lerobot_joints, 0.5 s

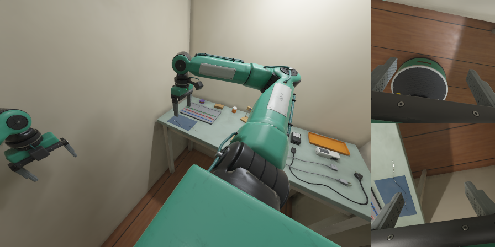R joints 20 101 -7 118 106 -98 26, 404 -500 1060, 0 0 -100, 0 100 0, 96. L joints 89 10 -82 73 86 -97 63, 658 -22 970, 0 0 -100, 0 -100 0, 110. Torso joints 582. Camera 103 -74 1385, 43 -65 -63, -83 -56 0
{"right_j1.pos": 20.4, "right_j2.pos": 100.6, "right_j3.pos": -6.5, "right_j4.pos": 117.9, "right_j5.pos": 105.5, "right_j6.pos": -97.6, "right_j7.pos": 26.5, "right_grip.pos": 87, "left_j1.pos": 88.7, "left_j2.pos": 9.6, "left_j3.pos": -81.8, "left_j4.pos": 72.6, "left_j5.pos": 86.2, "left_j6.pos": -97.2, "left_j7.pos": 62.7, "left_grip.pos": 100, "t1.pos": 581.9}

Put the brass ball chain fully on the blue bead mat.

{"right_j1.pos": 17.0, "right_j2.pos": 100.8, "right_j3.pos": -9.4, "right_j4.pos": 105.8, "right_j5.pos": 101.8, "right_j6.pos": -97.9, "right_j7.pos": -0.4, "right_grip.pos": 42, "left_j1.pos": 88.7, "left_j2.pos": 9.6, "left_j3.pos": -81.7, "left_j4.pos": 72.7, "left_j5.pos": 86.3, "left_j6.pos": -97.3, "left_j7.pos": 62.7, "left_grip.pos": 100, "t1.pos": 581.3}
